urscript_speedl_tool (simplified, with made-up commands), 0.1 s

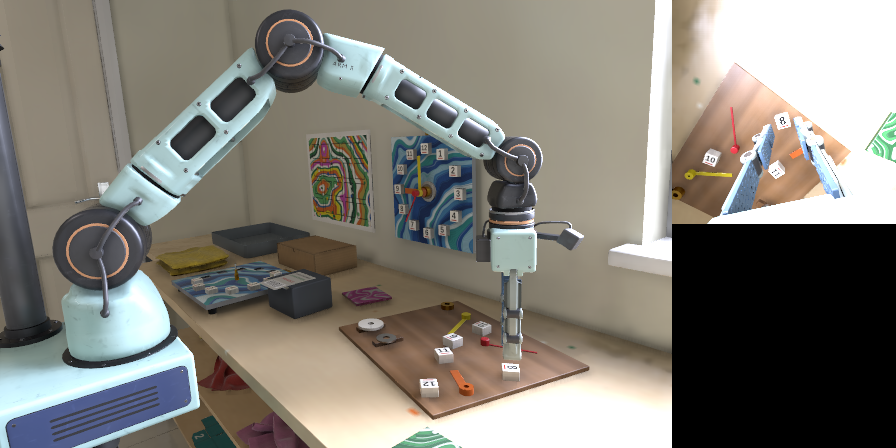R 252 331 692, 0 100 0, -27 0 -96, 37. Base. Camera 404, -1 18 98, 100 7 0

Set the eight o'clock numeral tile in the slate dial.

speedl(in_tool([0.000, -0.008, 0.004, 0.00, 0.00, 0.00]), a=5)
rq_move(187)
set_base([0.000, 0.000, 0.00])
